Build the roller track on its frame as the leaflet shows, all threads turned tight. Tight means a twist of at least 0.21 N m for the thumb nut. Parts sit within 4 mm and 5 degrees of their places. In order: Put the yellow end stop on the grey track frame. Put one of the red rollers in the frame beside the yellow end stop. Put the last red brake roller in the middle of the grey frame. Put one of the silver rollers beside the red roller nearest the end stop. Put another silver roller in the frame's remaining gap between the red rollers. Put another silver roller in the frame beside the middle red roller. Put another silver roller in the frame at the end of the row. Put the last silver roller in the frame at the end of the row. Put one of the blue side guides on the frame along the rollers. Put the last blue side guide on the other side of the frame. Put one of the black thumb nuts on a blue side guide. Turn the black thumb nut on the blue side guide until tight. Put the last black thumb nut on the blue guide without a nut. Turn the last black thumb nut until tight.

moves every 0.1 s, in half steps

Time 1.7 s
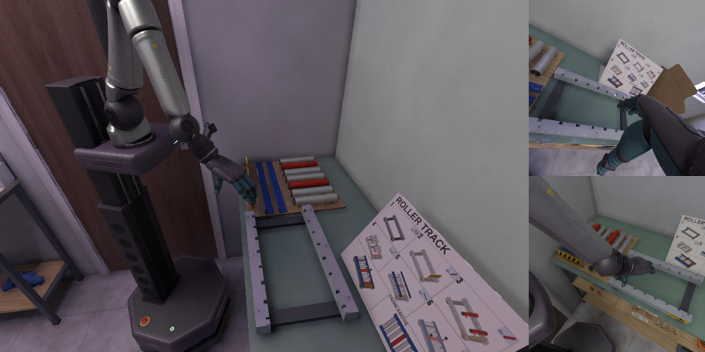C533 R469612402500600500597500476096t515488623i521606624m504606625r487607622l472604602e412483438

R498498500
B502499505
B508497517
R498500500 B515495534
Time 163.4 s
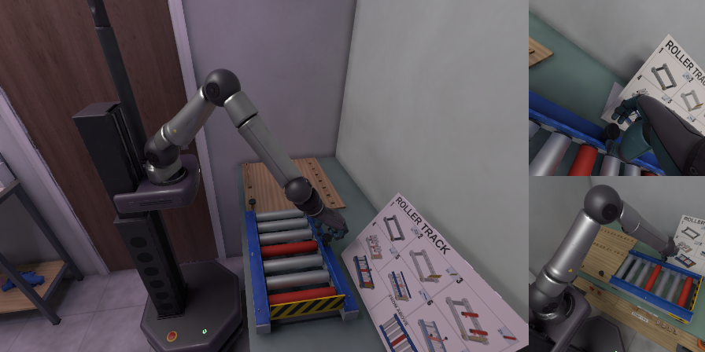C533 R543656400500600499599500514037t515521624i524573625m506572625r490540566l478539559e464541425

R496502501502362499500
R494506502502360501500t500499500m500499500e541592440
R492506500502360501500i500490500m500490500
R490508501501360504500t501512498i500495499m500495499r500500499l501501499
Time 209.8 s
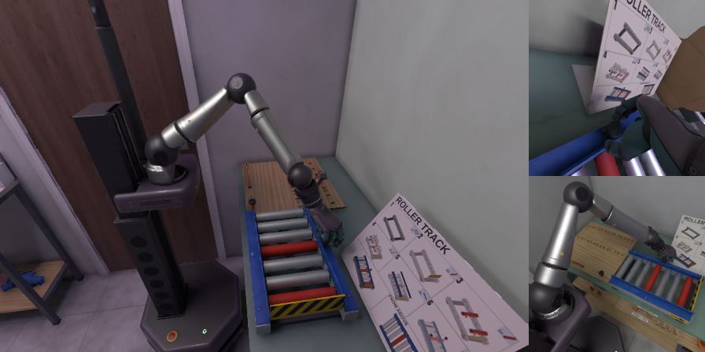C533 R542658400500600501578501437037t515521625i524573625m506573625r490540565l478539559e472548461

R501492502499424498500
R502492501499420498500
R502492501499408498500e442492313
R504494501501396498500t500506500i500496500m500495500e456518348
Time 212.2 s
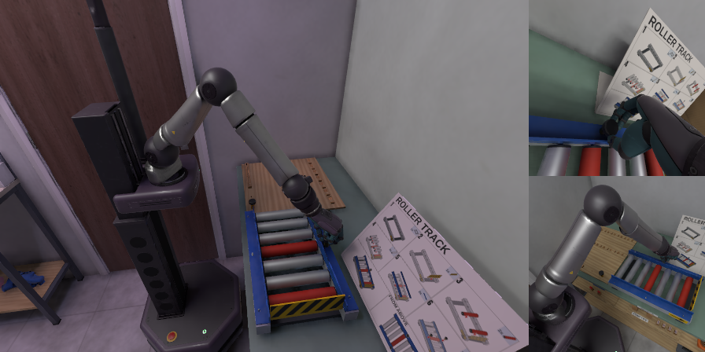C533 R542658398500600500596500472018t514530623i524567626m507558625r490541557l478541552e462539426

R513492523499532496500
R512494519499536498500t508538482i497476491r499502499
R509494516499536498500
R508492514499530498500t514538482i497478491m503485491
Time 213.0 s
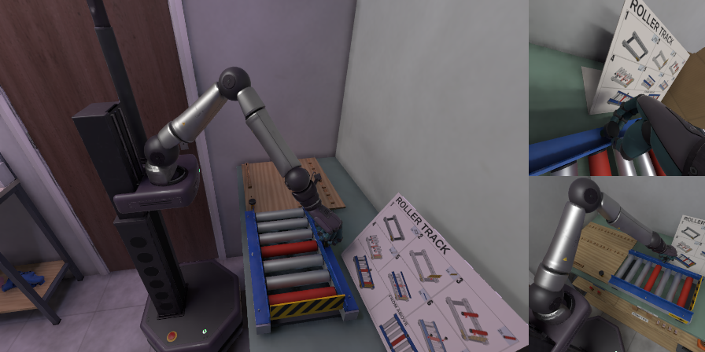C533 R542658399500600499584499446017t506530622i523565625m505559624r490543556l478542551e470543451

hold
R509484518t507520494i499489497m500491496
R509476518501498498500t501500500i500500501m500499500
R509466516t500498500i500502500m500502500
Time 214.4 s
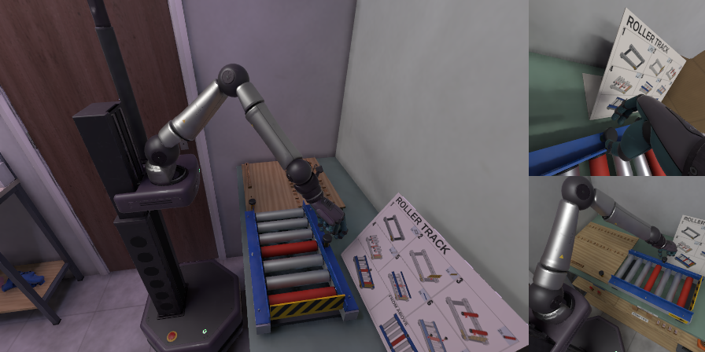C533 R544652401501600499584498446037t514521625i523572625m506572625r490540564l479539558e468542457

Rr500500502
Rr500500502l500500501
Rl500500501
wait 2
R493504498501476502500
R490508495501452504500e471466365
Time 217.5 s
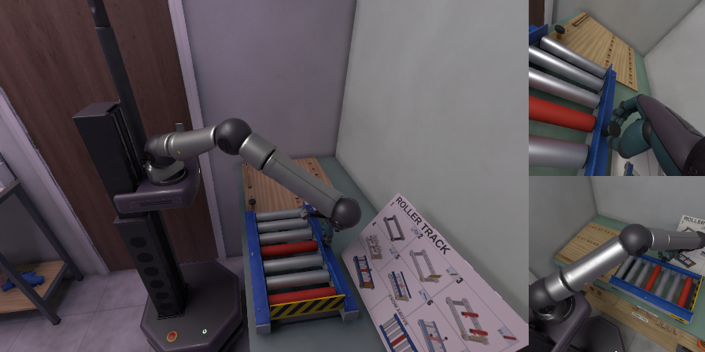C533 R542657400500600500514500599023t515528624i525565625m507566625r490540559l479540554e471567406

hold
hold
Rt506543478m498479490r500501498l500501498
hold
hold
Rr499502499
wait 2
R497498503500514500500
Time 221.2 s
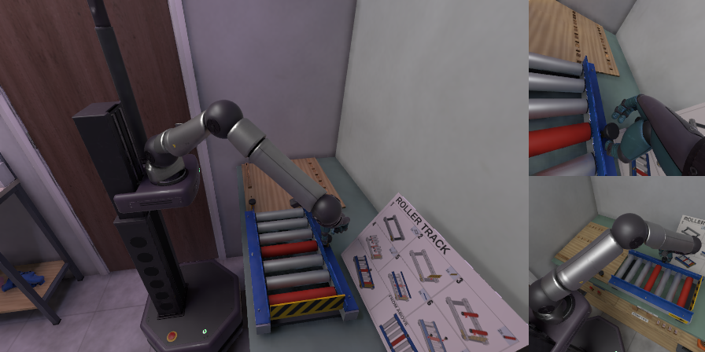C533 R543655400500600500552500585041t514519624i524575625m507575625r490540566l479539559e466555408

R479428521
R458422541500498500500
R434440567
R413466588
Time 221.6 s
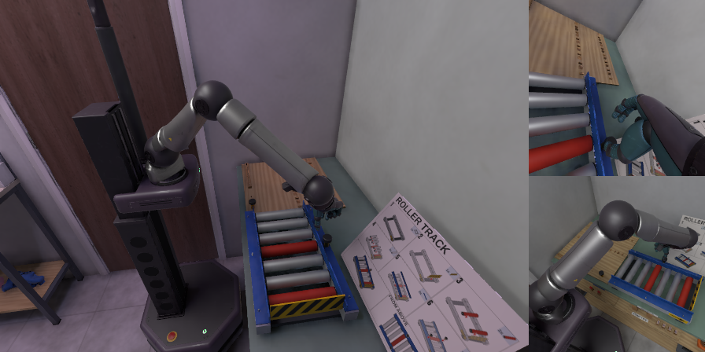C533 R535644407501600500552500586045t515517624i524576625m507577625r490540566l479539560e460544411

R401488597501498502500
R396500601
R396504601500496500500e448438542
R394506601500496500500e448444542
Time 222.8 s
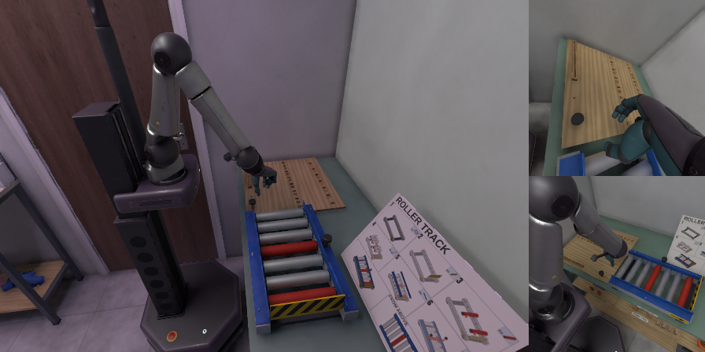C533 R485647458500600500548500588045t515517624i524576625m507577625r490540566l479539560e434519428

R418560578
R437578558501498502500e561548443
R460578534e573560435
R477562515e562554447
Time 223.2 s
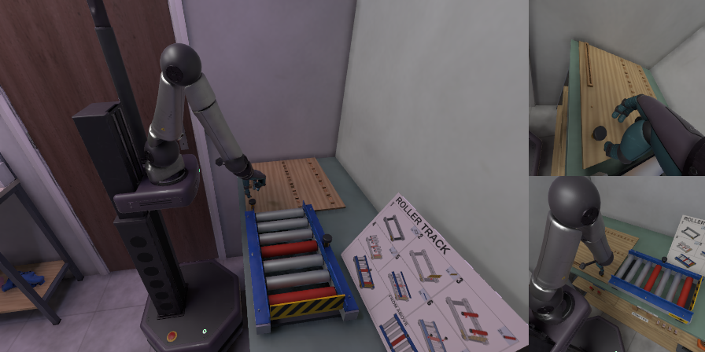C533 R476659467500600500547500588045t515517624i524576625m507577625r490540566l479539560e441524421

R489538505500498500500e538536466
hold
hold
hold
hold
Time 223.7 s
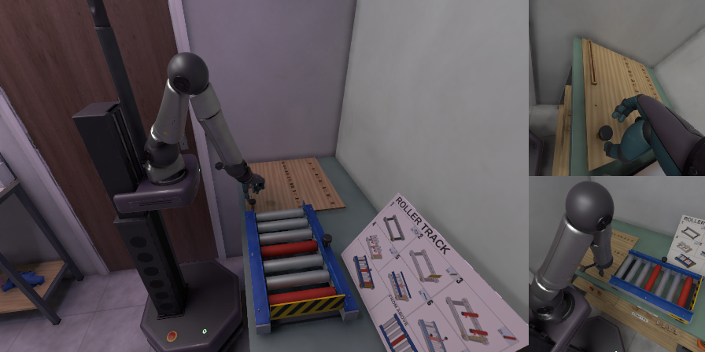C533 R475662467500600500547500588045t515517624i524576625m507577625r490540566l479539560e446529417

R498510501t500502500i500498500m500498500
R496524501t500505500i499498500e534512525
R496534501t500501500i499500500m500499500e555508584
R498540501t500508499i499497500m500496499r500500499l500500499e567504639
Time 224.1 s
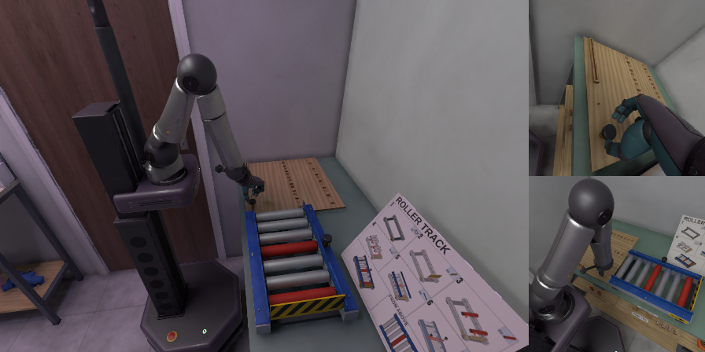C533 R475666467499600501547500588040t515520624i523575625m507575625r490540566l479539560e450530421

R502536499t500504500i500496500m500495500r501500500l501500500e564510658
R504526499r500500501e544512625
R503514497t500502501i501496501m500496501r500500501e524510576
Ri500496500m500495500
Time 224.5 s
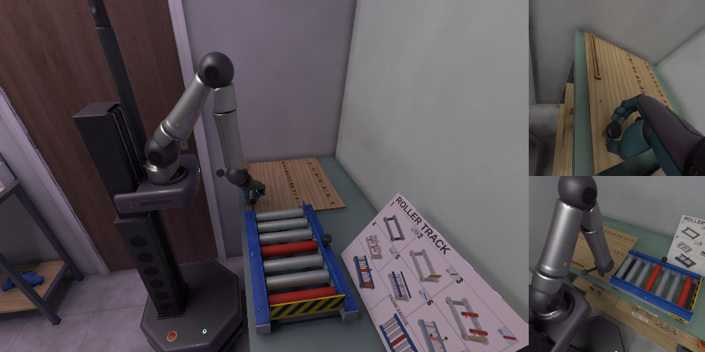C533 R476671468500600500547500588030t515524624i524570626m507569626r490540566l479539560e459532442

Rt500498500i500495500m500495500
R498500499i500494500m500497500
Rm500500499
Rm500501500
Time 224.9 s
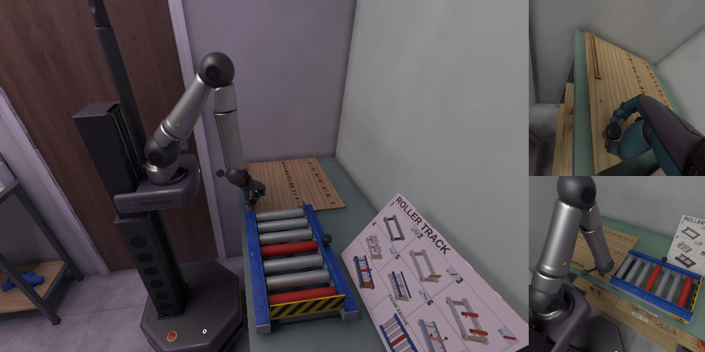C533 R476671468500600500547500588029t515522624i524565626m507566625r490540566l479539560e459532443

R498496499t500512498i499495498m500494498r500500498l500501499
R498482499t501519496i499492497m499490497r500500497l500500497
R498464499t501515497i499494498m499493498r500500497
R498438499t502517496i499492498m500492498r500500497l501500497
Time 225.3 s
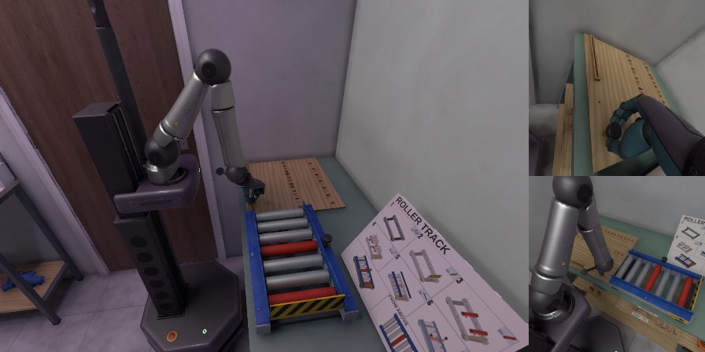C533 R475667468500600500547500588025t515524624i524564625m506565625r490540563l479539557e457530443

R499424498t502520495i498491497m500491497r500500497
R500424500t502521494i498490497m500490496r500500497l501501498
R498438501t502522494i498488497m499488496r500500497l500500498
R498462501t502525492i498487496m499487495l500500498
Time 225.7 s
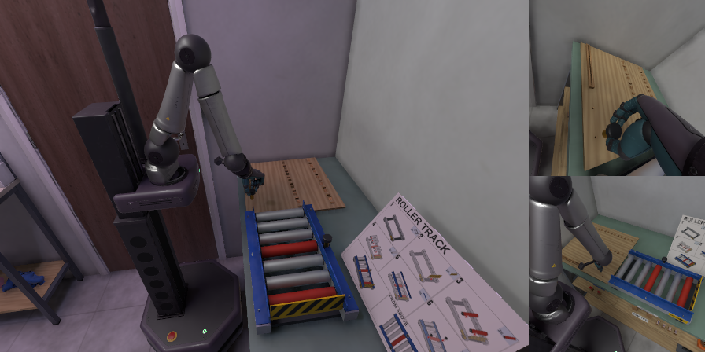C533 R475656468500600500547500588024t515525624i524563625m506564625r490540560l479539554e443521445

R499480498t503528491i498485495m499486494r500501497l500500498
Rt503531489i498484494m500485493l500501498
hold
Rr499501499l500501499
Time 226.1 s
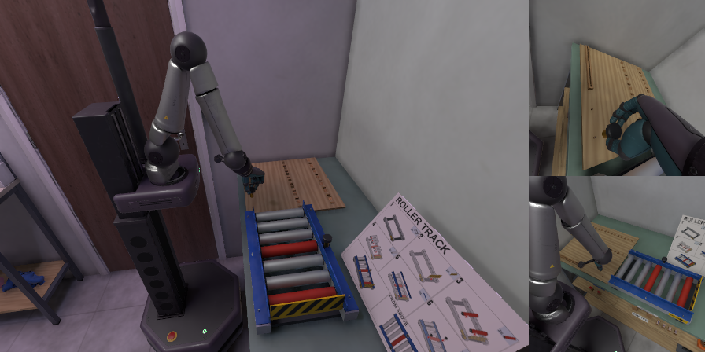C533 R475655468500600500547500588024t515525624i524563625m507564625r490541557l479540552e440519445

Rl500501499
hold
R498496499i497485495r500501499
R497480497
R498464486
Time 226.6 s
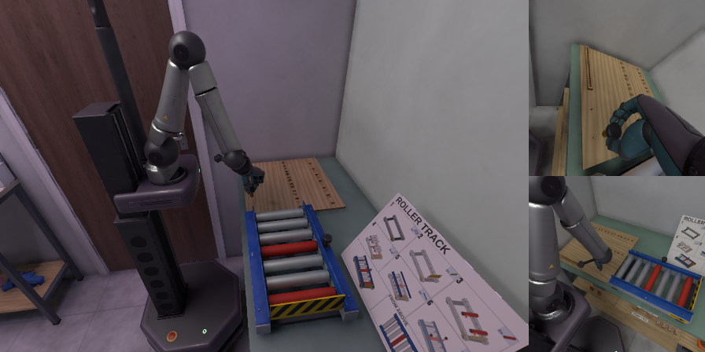C533 R475653467500600500547500588024t515525624i524563625m507564625r490542556l478541551e439519445

R500448458
R502444429499500498500
R504456397t502523493i498489496m499488495r500501499l500501500
R503474379498500499500t502522493m499489495
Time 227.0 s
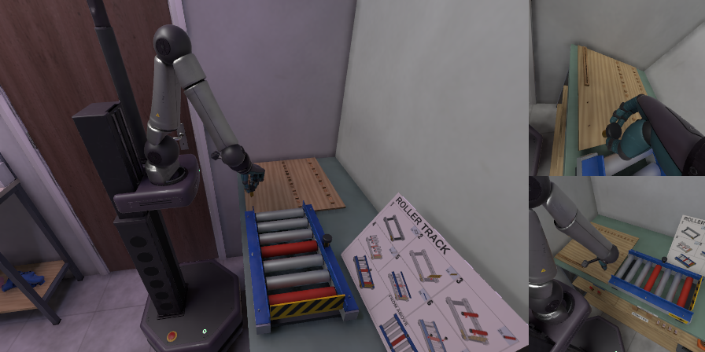C533 R476645456501600500547500588024t515525624i524563625m506564625r490543556l478542551e431515444

R503490366t502524493m499488495
R504498363t502527491i498487495m499487494
R504500362498500501500t502524492i498488496m500488495
R504502363498500499500t502522494i498489497m500489496
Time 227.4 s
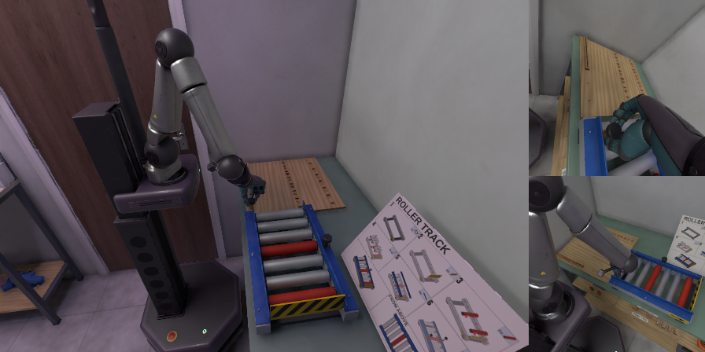C533 R477644433501600499547500588024t515525624i524563625m506564625r490543556l478542551e434517438

R504502363
R503502364498500499500m500489495e540528451
R503500364
R503504366498500499500
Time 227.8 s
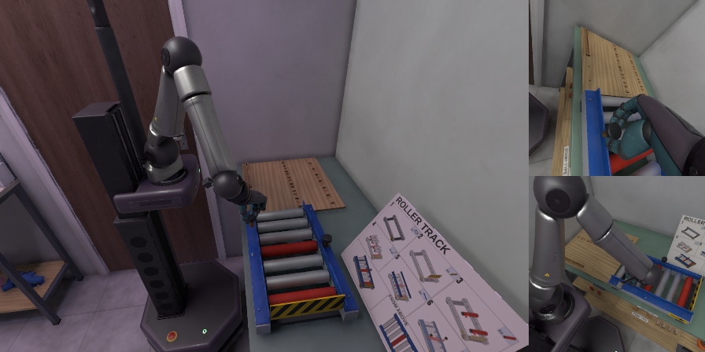C533 R478645411502600498547501588024t515524624i524563626m506564625r490543556l478542551e440521429

R503514372
R503528387498502499500
R500540421
R500542458
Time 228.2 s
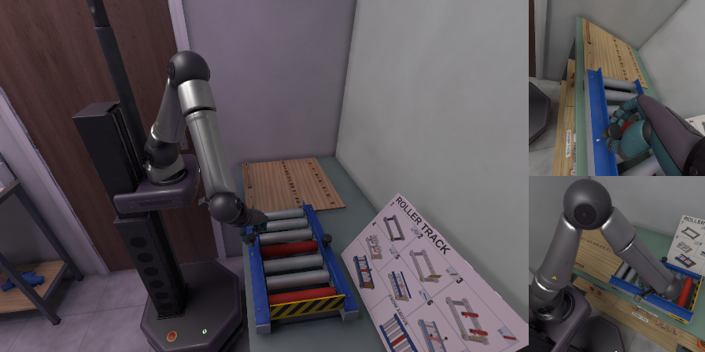C533 R479650393502600498547501588024t515524624i524563626m507564625r490543556l478542551e446528419

R499532484
hold
hold
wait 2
R497504503501498502500
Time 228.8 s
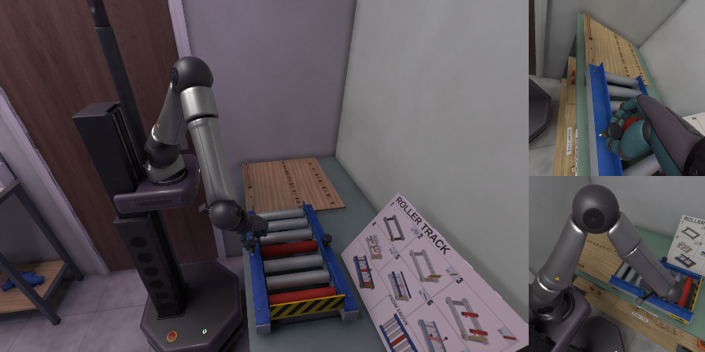C533 R479653392502600497547501588024t515524624i524563626m507564625r490543556l478542551e448531416

R496510501503498503500
R498514501
R498516501
R498514501
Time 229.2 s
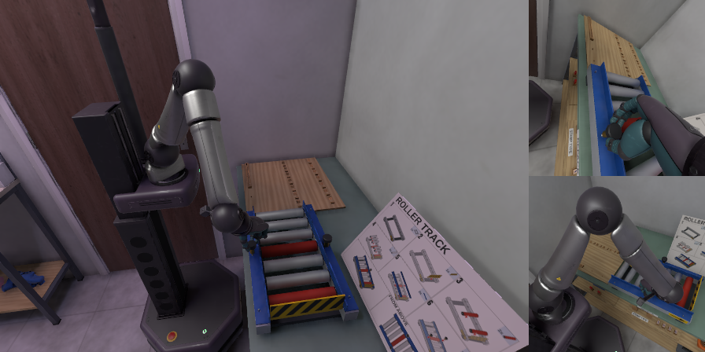C533 R479655392501600499547501588024t515524624i524563626m507564625r490543556l478542551e449533414

R498514501
R498508501
hold
hold
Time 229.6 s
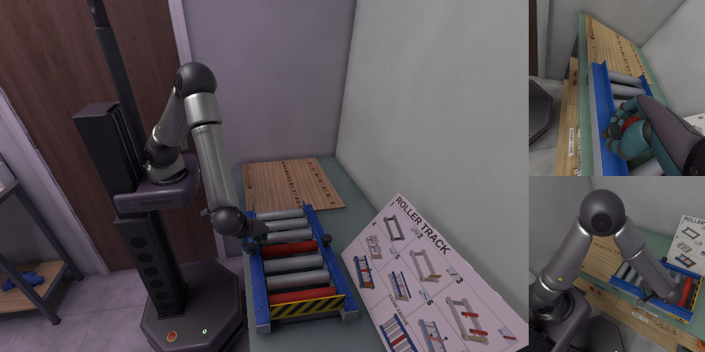C533 R479657392501600498547501588024t515524624i524563626m507564625r490543556l478542551e450534413

hold
hold
R498498501502544499500i499490497e492488509
R499496498502588501500t501522494i499491497m499490496
R499496498502624501500t502521494
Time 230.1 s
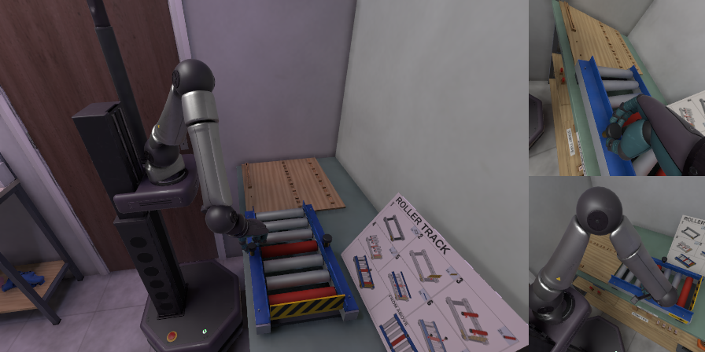C533 R479657392500600499570500572024t515524624i524563625m506564625r490543556l478542551e449532414

R498496499502634499500t502523493i498490497m499489495
R498496499499636498500t502526492i498489496m500488495e460458541
R496496499500632500500t503528491i498488496m500487494
R494496500500626500500e492472567
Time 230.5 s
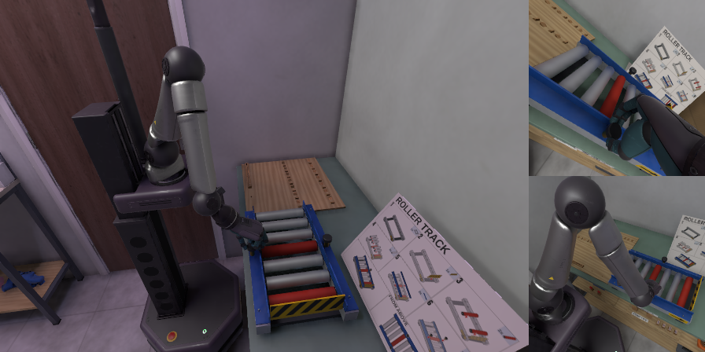C533 R480657392500600500600500504024t515525624i524563625m507564625r490543556l478542551e443526420

R494496500500620500500e514482585
R492496500500610500500
R492496502498596501500t503526492
R492496502498582501500t503524492i497488496
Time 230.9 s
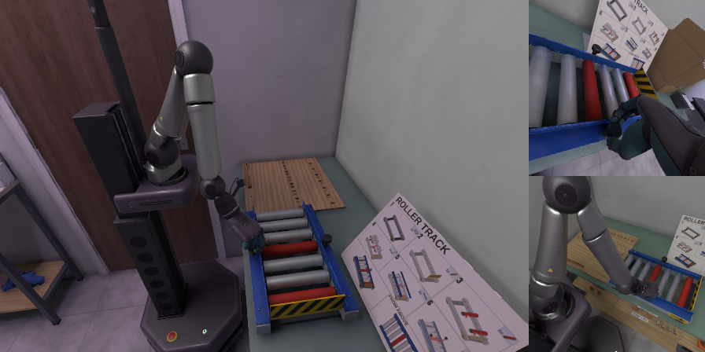C533 R480657392500600500584500446024t514526624i525564626m507566625r490543556l478542551e446524434

R492496502499574502500t503522493e541514605
R492498502501572502500e552532631
R494496502500576500500t503521494m499485494e557550656
R495496504498582501500
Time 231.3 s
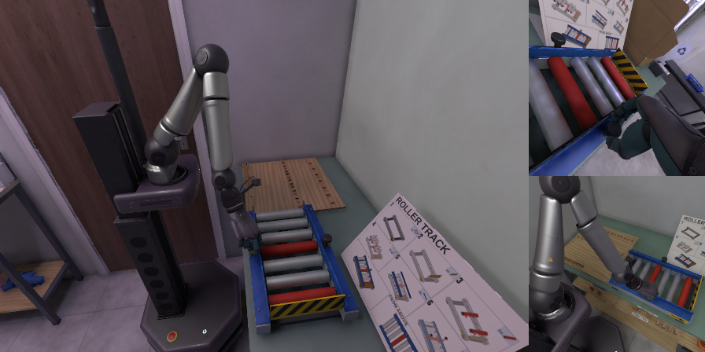C533 R479657392500600502554501416024t516527624i524566626m507566626r490543556l478542551e454528453

R497494503496590501500t502521493i498485495m499484494
R497496503496606501500
R497496503498622501500t500520494
R497496503498632501500
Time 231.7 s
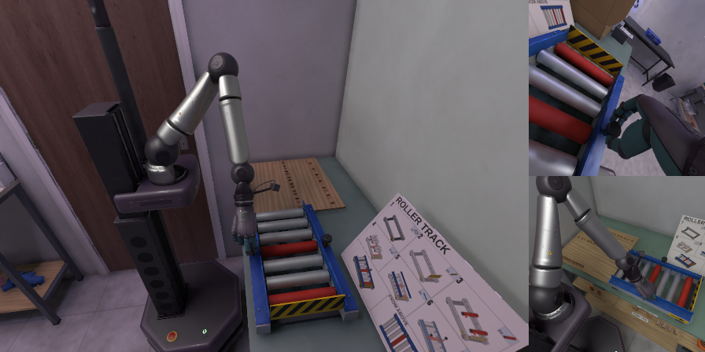C533 R479657392501600501495501400024t517527624i525566626m507566626r490543556l478542551e459535470

R495496504499618502500t500515496i498489497m499489496e511492438
R496494501497542503500t500505499i499497499m500497499e489470426
R498494499497462503500t500499500i500501500m500502500e471462450
R499494498498406501500t499497500i500503500m500504500
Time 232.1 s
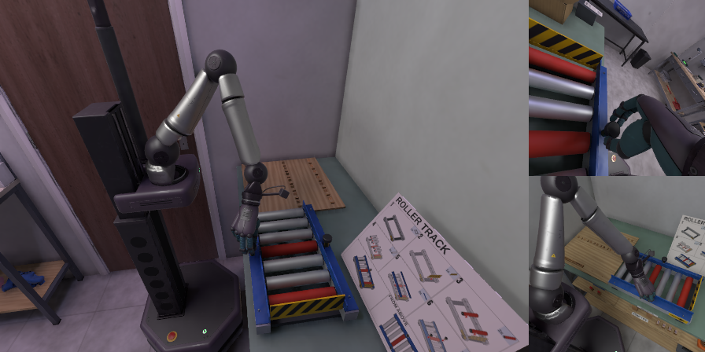C533 R479656391500600499476499403028t519524625i525567626m506567626r490543556l478542551e458533462

R500496500500386500500t498496500i500506500m500506500r500500501
R501500504504382501500t497496500i499507500m500506500r500499502l500499501e528556598
R500500508504380501500t496497499i499504499r500498506l500498503e549580592
R502496506502378501500t498500500m500501500r500499504l500499504e564588555
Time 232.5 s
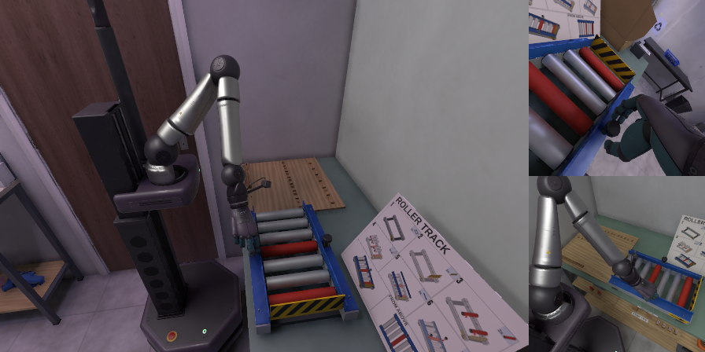C533 R478657392499600501540502408039t515520624i524573625m506573626r490541560l478541553e460538472

R502494501499372498500t499501500i499499500r500497504l501499503e570580497
R503494497498366499500r500498504l501498504
R501498498499360498500
R499498498499358498500l501499503
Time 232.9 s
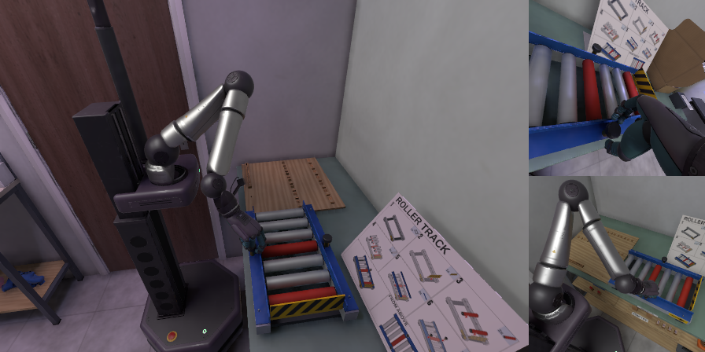C533 R479656392498600499587501451037t515521625i524573626m506573626r490539564l479539557e471549468

R498498501501358498500r500501502
R498498501504360499500
R496500501504360499500l500501501e526538397
R496500501504360501500
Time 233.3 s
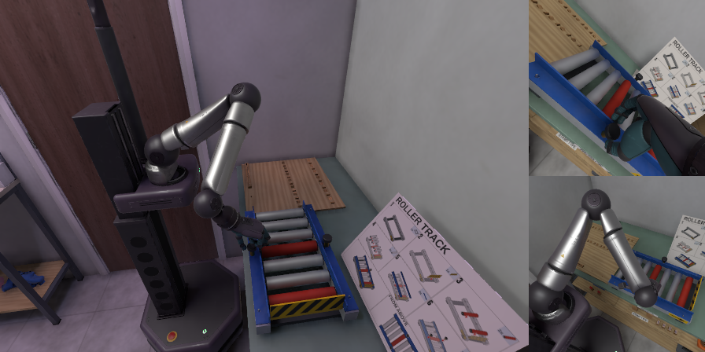C533 R480656392500600499593501537037t515521625i524572626m506573626r490540566l479539559e477554449

R496502501502358501500l500500501e522546438
R496502501502358501500t500510500i500494500m500494500
R496502501504360501500t500511500e499506452
R496500501504378501500t500500499i500494500m500494500e480474452
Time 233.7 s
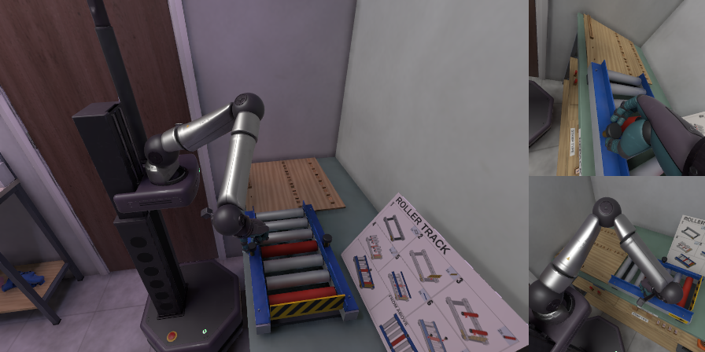C533 R479657392500600499539501592028t516524625i524567626m506567626r490540566l479539560e480560440

R500498500502420499500t499499499i500494499m500494499
R502498499499478498500t499515497i499494499m500495498r500500499l500500499
R499498498500542500500t502531491i498489496m499490495r500500497l500500498
R498498499500590500500t504543482i497482493m499483492l501500497e484470496
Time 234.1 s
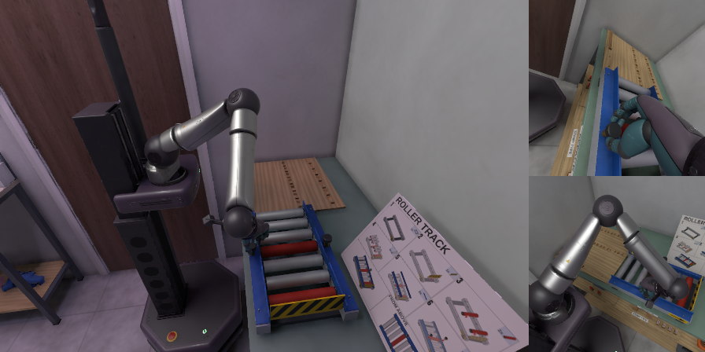C533 R479657392500600499525501597025t516525625i523565626m506565625r490540565l479539559e476555436

R498498501500620500500i497481492m499482491r500500497
R498496501499634498500t504538483i498482493m499484492r500500497l501501497e480460524
R498496501499638498500t504536485i498483494m499485493r500500497
R498496501499640498500t504533487i498484494m500486494r500500497l500500498e477458559
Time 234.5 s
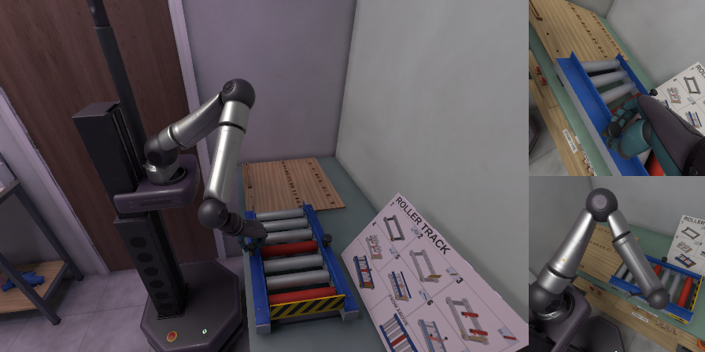C533 R479657392500600499587501550023t515527624i523565625m505565625r490540560l479540555e473549438

R498496501499640498500t503531489i498485495m501487495r500500497l500500498
R498496501499640498500t503529489i498486495m501488495l500500498e473460593
R496496501499640498500t503527491i498487496m500489496r500501498l500501498
R496496501499642498500t503526491i498488496
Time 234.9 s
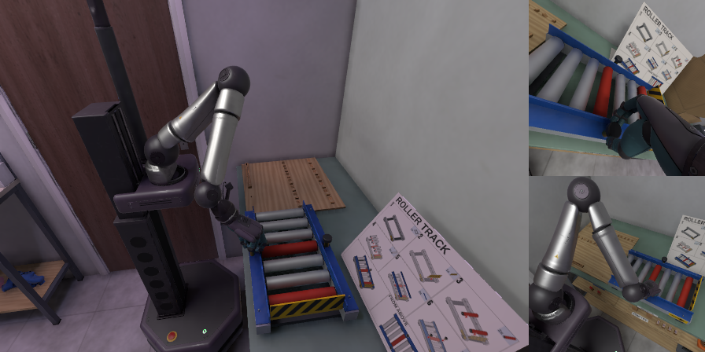C533 R479657392499600499599501484024t515526625i523565625m506565625r491540558l479540553e469543451

R494496502499642498500m499490496l500501499
R494496502499642498500t503525492r499501499l500501499
R494496502500640500500
R495496504500640500500t503525492r499501499l500501499
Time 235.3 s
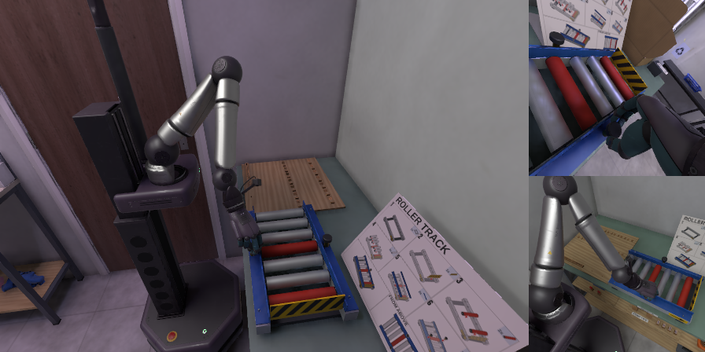C533 R479657392499600501550501413024t515527624i523566625m505566625r490542557l478541551e462538468

R494498502498640501500e459452472
R495496504498640501500t503526491i498486496m500488495r500502499e470452417
R494496502496640501500t503527491i498484495m500487495e484464380
R495494504498608501500t501516495i499490497m500492497r500501500e492478386
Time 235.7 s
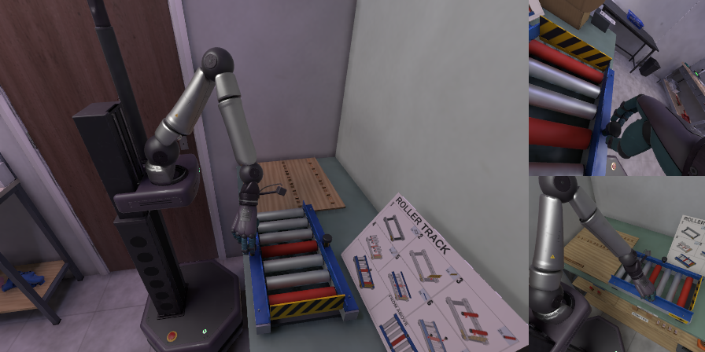C533 R479657392500600500473500404024t517528624i524567625m505566625r490543556l478542551e457531459

R496494501498526501500t500503500i500498500m500499500r500499500
R496496499500456500500t499498500i500502500m500502500
R496496501500428500500t499497500i499504500m500504500r500499500
R497496503501432502500t499495499i500507500m500507500r500499502l500499501
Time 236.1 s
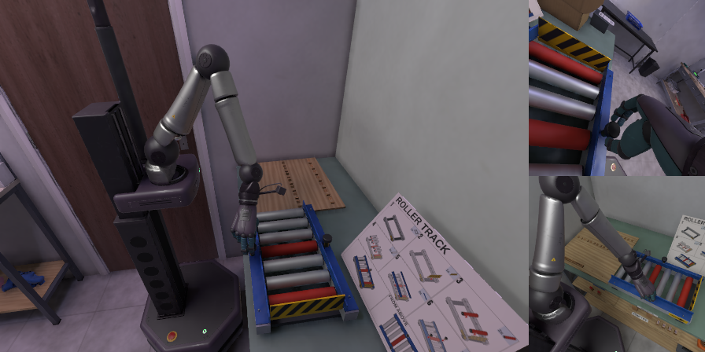C533 R479656392500600500487500401031t516524625i523570626m505569625r490542556l478542551e454528453

R499498502501442502500t498495499i500505500m500505500r500499504
R500498500500448500500t499497500i500501500m501502500l501498505
R498502501502452499500t499500500r500499506l501499504
R494502502502452501500l501498504e556604657
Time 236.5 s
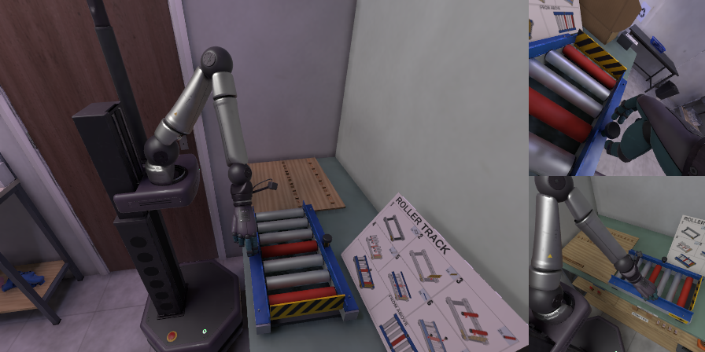C533 R479657392500600500517500401037t515520624i523573626m506573625r490540562l479540555e456530462

R495498504502448501500r500500504l501498503e563636667
R501492502500442500500r500500502l500499502e558642637
R506488498499438496500r500500502l500500502e551622583
R505492496499436496500e547596532
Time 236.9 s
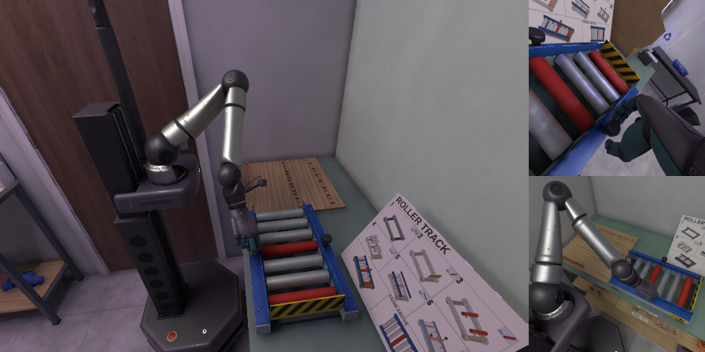C533 R478657392498600501547501412037t515521624i523573626m506573625r490540565l479538558e466551485

R503496497499416496500e556582486
R501498498499394498500l500501501e563558430
R499498498499374498500
R499498498501366498500
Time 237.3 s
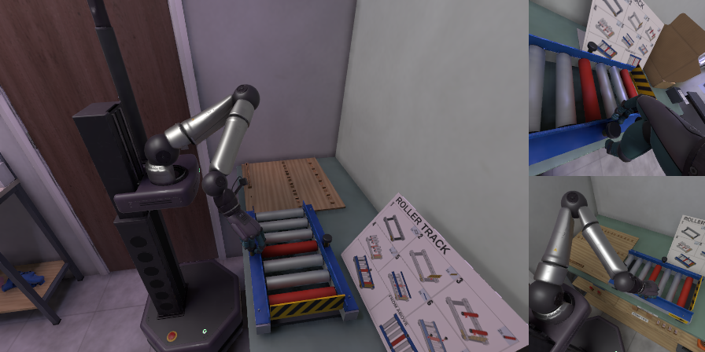C533 R479656392498600499589501454037t515521624i523573626m506573625r490540566l478539560e475563478

R499500498501362498500
R498500499504362499500
R498500499504362499500
R496500499504362499500
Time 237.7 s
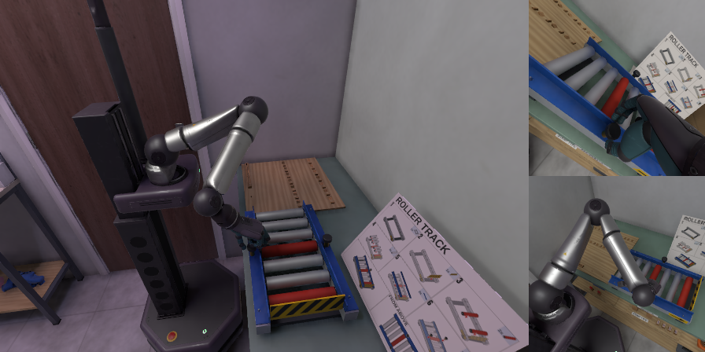C533 R479656392499600498595501530037t515521624i523573626m506573625r490540566l478539560e482567457

R496500501504362501500e502498406
R496502501504362501500t500504500i500494500m500495500e486466417
R496500501504362501500t500511500m500490500e470436419
R498498499502366499500i500494500m500495500e458420427
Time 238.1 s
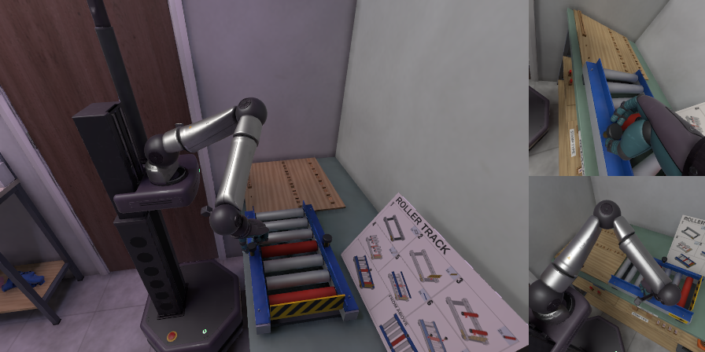C533 R479657392499600500547500588028t516524625i523567626m506566626r490540566l478539560e482564442

R501496498501400498500t500498500i500494500m500495500e464434448
R503496497499442498500t500514496i499493498m500493497r500500499l500500499
Rt501530489i498487495m499486493r500500497l501500497
Rt502539483i498483493m499483491
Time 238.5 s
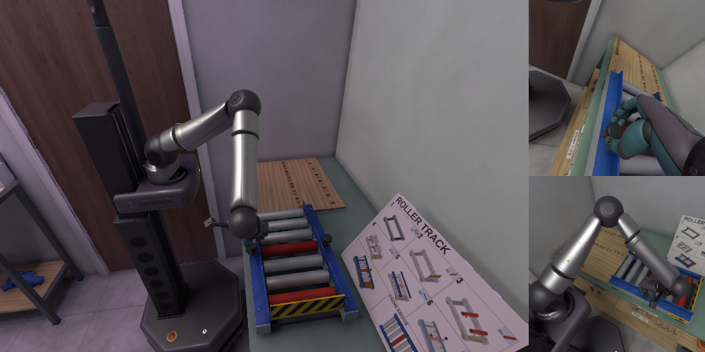C533 R479657392500600500514500599024t518526624i523564625m506565625r490540564l479539558e477556436

Rt501537484r500500497l501501497
Rt500538484i497482493m499482492r500500497
R501496502499520498500t500536485i497483494r500500497l500500498
R501496502499562498500t499533487i497484494m499483493r500500497l500500498
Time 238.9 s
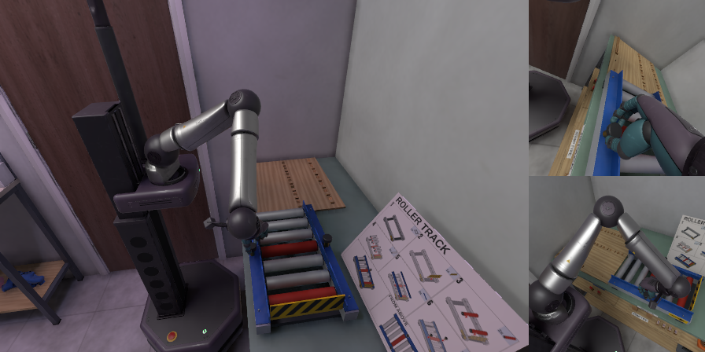C533 R479657392500600500518500598023t517526624i524564625m505565625r490540560l479540555e477556436

R502496501499602498500t499530489i498486495m500485494l500500498e482470501
R502496499500626500500t499528490i498487496m500486494r500501497l500501498
R502496499500636500500t499526491i498488496m500487494l500501498e479462527
R501496498500640500500t499525492i498489497m500487495l500501498
